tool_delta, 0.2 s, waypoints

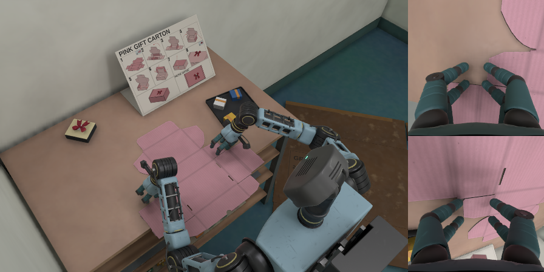R 86 1242 897, -42 91 -2, -67 -33 -67, 45, tips 18 -30 131, 19 31 131, -19 31 131, -19 -31 131. L -185 1248 679, -33 94 7, 72 20 66, 25, tips 19 21 131, 19 -20 131, -19 -20 131, -19 19 130. Base. Camera 2072, 1 79 61, 100 -2 0

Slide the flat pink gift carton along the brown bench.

R505484500501501500515t500484501i500500500m500500500r500500500 L496514501500498500501t500500500i500500500m500500500r500517503 B500500500
